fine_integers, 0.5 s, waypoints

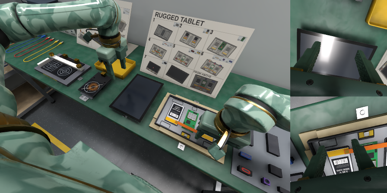R 382 -84 862, 1 1 -100, -1 100 1, 48. L 455 320 934, 0 0 -100, 100 1 0, 66. Base. Camera 176 36 1263, 53 29 -80, 49 -87 0
38184,-8421,86164,-151,31278,128,4770,45467,32050,93396,22108,22305,-57,6578,0,0,0

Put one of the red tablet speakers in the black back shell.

37017,-22427,86244,-137,31296,74,4770,45451,32037,93403,22110,22309,-45,6578,-2,-5,0
